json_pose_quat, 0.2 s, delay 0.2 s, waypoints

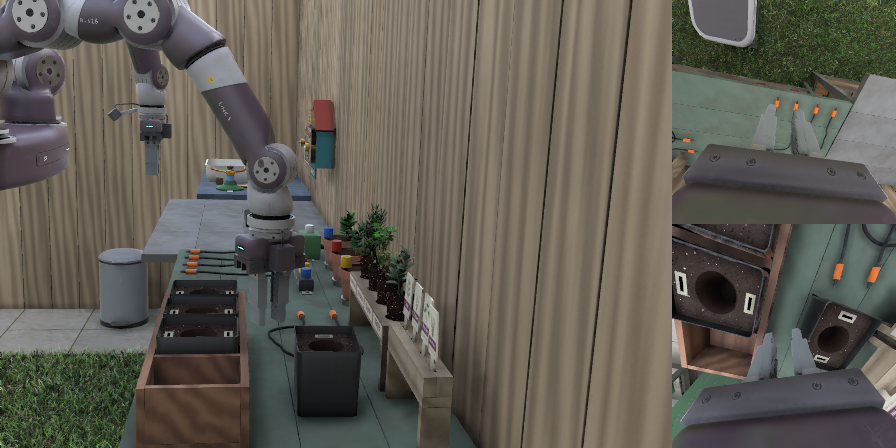R 517 -328 145, -1 2 -100, 89 45 0, 24. L 273 451 263, 0 0 -100, 0 100 0, 24. Base. Camera 454 -1405 495, 15 97 -19, 99 -14 4
{"right": {"position": [0.517, -0.328, 0.145], "rotation": [0.007, -0.523, -0.852, -0.005], "gripper": 0.024}, "left": {"position": [0.273, 0.451, 0.263], "rotation": [0.000, -0.001, -1.000, -0.002], "gripper": 0.024}, "base": [0.000, 0.000, 0.000]}

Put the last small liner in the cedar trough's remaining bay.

{"right": {"position": [0.534, -0.325, 0.141], "rotation": [0.007, -0.588, -0.809, -0.005]}, "left": {"position": [0.272, 0.451, 0.263], "rotation": [0.001, -0.001, -1.000, -0.001]}}
